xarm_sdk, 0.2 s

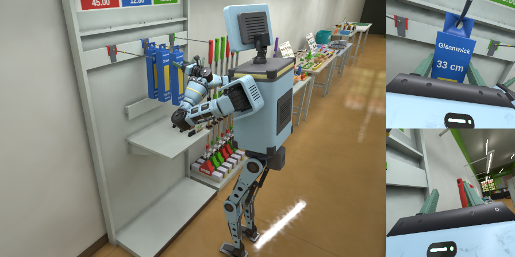R 575 -255 478, 27 -75 60, -94 -34 0, 60. L 496 85 535, 98 0 22, 0 -100 -1, 74. Base. Camera -540 1418 961, 51 -73 -46, -82 -57 0
right.set_servo_cartesian([575.0, -254.6, 477.7, -0.4, -53.0, 110.0])
right.set_gripper_position(465)
left.set_servo_cartesian([495.9, 84.6, 534.7, -2.3, -77.2, -177.8])
left.set_gripper_position(568)
base.move(0.0, 0.0, 0.0)

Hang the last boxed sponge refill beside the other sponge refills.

right.set_servo_cartesian([574.7, -254.6, 477.5, -0.4, -53.0, 110.0])
left.set_servo_cartesian([500.5, 84.5, 533.3, -2.4, -77.1, -177.7])
left.set_gripper_position(550)
base.move(0.1, 0.1, 0.0)
